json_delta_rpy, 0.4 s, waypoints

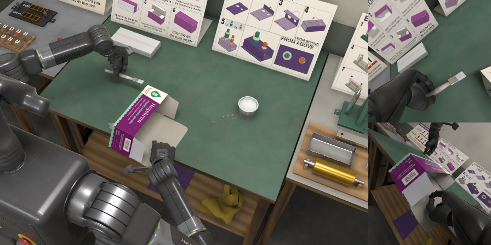R 369 -132 794, 16 14 -98, 89 41 21, 0, tips 32 78 95, 29 110 121, 5 40 64, -10 38 59, -22 37 54. L 615 155 868, -24 -1 -97, -97 -5 24, 8, tips 15 -34 125, 24 -58 125, 6 -58 125, -10 -42 56, -22 -42 51. Base. Camera -232 -493 1976, 54 24 -81, 42 -91 1

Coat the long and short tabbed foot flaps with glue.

{"right": {"position": {"x": -1.3, "y": -1.6, "z": -3.6}, "rotation": {"roll": -0.5, "pitch": 0.8, "yaw": 0.0}, "thumb": {"thumb_x": 0.4, "thumb_y": 0.1, "thumb_z": 0.7}, "index": {"index_x": -0.2, "index_y": -7.1, "index_z": 3.0}, "middle": {"middle_x": 0.0, "middle_y": 0.0, "middle_z": -0.1}, "ring": {"ring_x": 0.1, "ring_y": 0.4, "ring_z": 0.4}, "little": {"little_x": 0.1, "little_y": 0.0, "little_z": -0.1}}, "left": {"position": {"x": 39.8, "y": -60.0, "z": 1.3}, "rotation": {"roll": -0.1, "pitch": 1.1, "yaw": -8.2}, "grip": 0.00, "thumb": {"thumb_x": 1.5, "thumb_y": -10.7, "thumb_z": -3.0}, "index": {"index_x": -1.0, "index_y": 5.3, "index_z": -1.6}, "middle": {"middle_x": -0.3, "middle_y": 3.7, "middle_z": -1.5}, "ring": {"ring_x": 0.5, "ring_y": 1.2, "ring_z": 1.1}, "little": {"little_x": 1.1, "little_y": 1.8, "little_z": 1.3}}, "base": {"forward": -0.1, "left": 0.2, "turn_left": 0.0}}
